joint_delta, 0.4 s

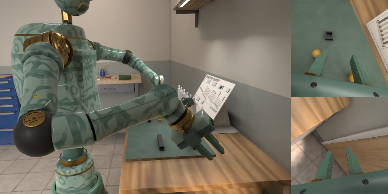R joints 19 58 -20 110 -160 71 121, 525 -388 168, 68 1 -73, 70 -32 64, 28. L joints 83 52 -112 96 70 -93 150, 504 412 95, 31 53 -79, 87 -50 1, 49. Torso joints 414. Base. Camera 319 -891 455, 4 97 -23, 100 -5 -3

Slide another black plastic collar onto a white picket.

R499499500498500498500500 L476495489367512542501500 T501 B500500500
